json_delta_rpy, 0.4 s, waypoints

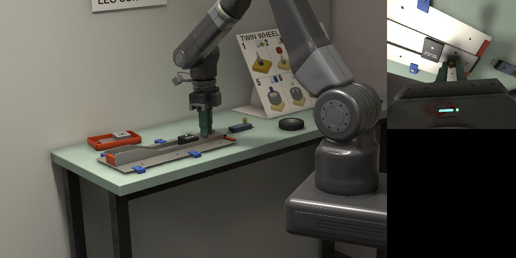R 506 -167 39, -1 0 -100, 4 -100 0, 19. Camera -296 1410 535, 45 -85 -27, -89 -46 -5

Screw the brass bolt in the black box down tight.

{"arm": {"position": {"x": 0.5, "y": 0.5, "z": 0.4}, "rotation": {"roll": 0.2, "pitch": -0.1, "yaw": 48.3}}}
